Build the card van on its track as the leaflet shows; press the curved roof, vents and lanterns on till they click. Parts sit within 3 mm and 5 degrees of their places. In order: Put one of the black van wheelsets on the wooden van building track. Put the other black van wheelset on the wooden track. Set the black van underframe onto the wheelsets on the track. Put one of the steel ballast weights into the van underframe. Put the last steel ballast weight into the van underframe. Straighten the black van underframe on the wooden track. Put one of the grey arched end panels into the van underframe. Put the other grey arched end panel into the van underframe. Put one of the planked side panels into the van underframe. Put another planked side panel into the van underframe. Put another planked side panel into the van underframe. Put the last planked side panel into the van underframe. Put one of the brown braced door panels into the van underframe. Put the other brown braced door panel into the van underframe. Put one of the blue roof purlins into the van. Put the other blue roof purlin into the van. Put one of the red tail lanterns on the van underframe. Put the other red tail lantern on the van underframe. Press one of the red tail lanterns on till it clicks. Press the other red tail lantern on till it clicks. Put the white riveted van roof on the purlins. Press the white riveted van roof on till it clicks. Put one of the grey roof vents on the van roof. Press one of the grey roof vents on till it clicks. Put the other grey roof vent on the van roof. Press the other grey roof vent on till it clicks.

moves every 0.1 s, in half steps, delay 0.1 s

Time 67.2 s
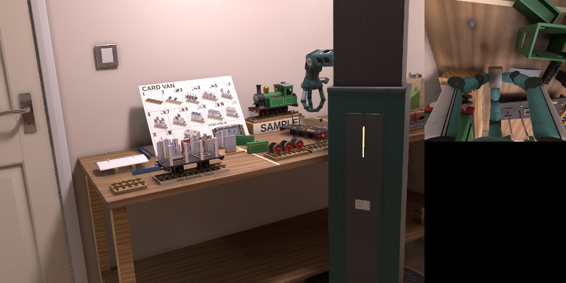C513 R609586748500600500502500400022t500480652i519511652m486508649e636516671

Ri485489492
Ri485489492
R511488490500504500500i485489492
R532466470500514500500i485489492
R555444451500524500500i485489492
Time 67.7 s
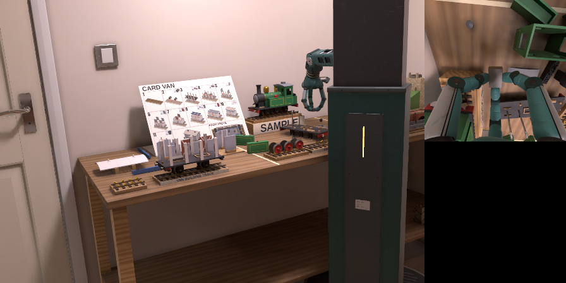C513 R612583746500600500497500400022t500480652i519511652m486508650e637518668

R572428438500530500500i485489492
R582424428498536499500i485489492
R588434419498542499500i485488492
R592448415498546499500i485488492
R596464413498552499500i485488492
